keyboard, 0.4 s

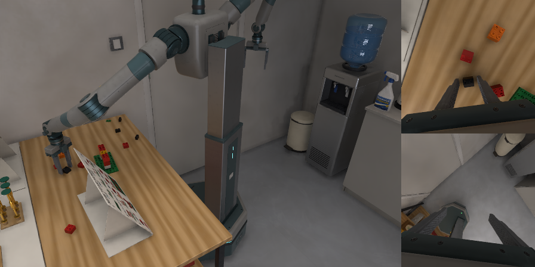R 362 704 1976, 0 100 0, 96 0 -26, 128. L -722 1010 1267, 0 100 0, 41 0 91, 54. Base. Camera 1030, 0 53 85, 100 0 0

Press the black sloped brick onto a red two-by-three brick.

L> a1 x40
